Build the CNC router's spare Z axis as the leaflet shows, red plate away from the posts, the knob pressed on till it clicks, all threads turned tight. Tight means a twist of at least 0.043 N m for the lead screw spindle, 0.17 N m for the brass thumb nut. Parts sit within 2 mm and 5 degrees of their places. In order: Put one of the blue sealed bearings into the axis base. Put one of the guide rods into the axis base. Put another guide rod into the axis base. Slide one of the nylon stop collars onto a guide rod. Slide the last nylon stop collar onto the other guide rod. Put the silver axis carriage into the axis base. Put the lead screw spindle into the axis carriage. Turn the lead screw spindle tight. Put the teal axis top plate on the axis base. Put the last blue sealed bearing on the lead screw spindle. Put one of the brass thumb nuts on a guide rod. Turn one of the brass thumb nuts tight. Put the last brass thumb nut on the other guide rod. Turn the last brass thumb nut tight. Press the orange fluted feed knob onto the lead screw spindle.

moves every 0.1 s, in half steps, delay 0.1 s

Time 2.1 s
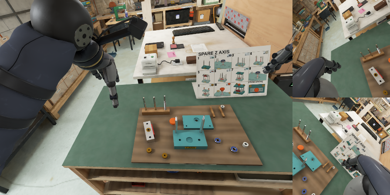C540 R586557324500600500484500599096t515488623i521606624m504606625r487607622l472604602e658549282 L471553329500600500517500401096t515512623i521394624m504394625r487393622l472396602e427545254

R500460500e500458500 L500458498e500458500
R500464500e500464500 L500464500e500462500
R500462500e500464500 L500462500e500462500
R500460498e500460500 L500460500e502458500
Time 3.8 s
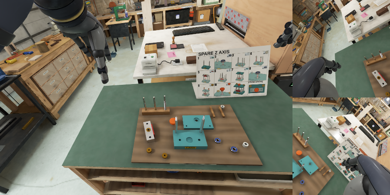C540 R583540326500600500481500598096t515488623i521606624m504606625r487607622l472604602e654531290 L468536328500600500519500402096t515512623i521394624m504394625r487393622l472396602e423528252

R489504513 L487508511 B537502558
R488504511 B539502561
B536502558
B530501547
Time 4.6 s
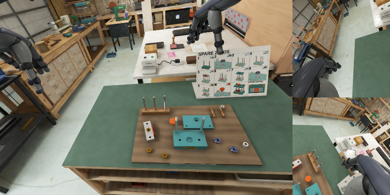C540 R540541353501600500457501590096t515488623i521606624m504606625r487607622l472604602e622531332 L428538326501600500543500410096t515512623i521394624m504394625r487393622l472396602e407528241

hold
L497500501
hold
hold
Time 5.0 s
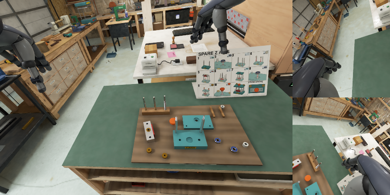C540 R541541353500600500457500590096t515488623i521606624m504606625r487607622l472604602e623531332 L430537327500600500543500410096t515512623i521394624m504394625r487393622l472396602e407528241

hold
hold
hold
hold
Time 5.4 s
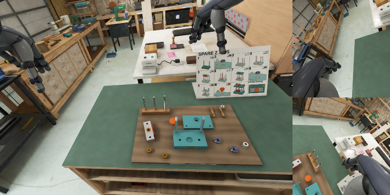C540 R541541352500600500457500590096t515488623i521606624m504606625r487607622l472604602e623531332 L430537326500600500543500410096t515512623i521394624m504394625r487393622l472396602e407528241

Rr500499500
Ri501500500m501500500r500480501l501492504
Ri502500500m502500500r501448487l503463506
Ri502500500r502437457l507439486
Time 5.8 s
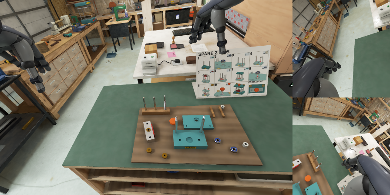C540 R541541353500600500457500590096t515488623i522605624m504606625r487594623l472599605e623531332 L429537327500600500543500410096t515512623i521394624m504394625r487393622l472396602e407528241

Rr502458447l506447460
Rr502486461l505473456
Rr501499487l501496474
Rr500500498l500500491
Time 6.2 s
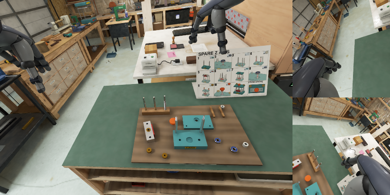C540 R541541353500600500457500590096t515488623i523606624m506606625r490540570l479538567e623531332 L430537326500600500543500410096t515512623i521394624m504394625r487393622l472396602e407528241

R503500499500498500500t500504501i501493501m500496500r500500497l500501494
R520500490500492500500t500512501i501485501m500488500l500500496
R541500480500482500500i500486501m500488500
R565500472500472500500t500513500i500489500m500488500
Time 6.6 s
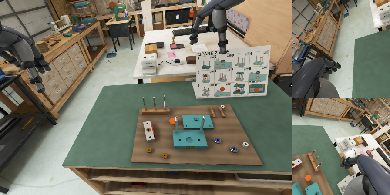C540 R544541351500600500453500588086t515496624i524594626m506598625r490540567l479539560e628531329 L429537327500600500543500410096t515512623i521394624m504394625r487393622l472396602e407528241

R582504465500464500500t500512500i500496500m500488500
R590524459500456500500t500506500i500496500m500490500
R586546460498454499500t500506500i500496500m500495500
R563572471497470501500t500501500i500501500m501500500
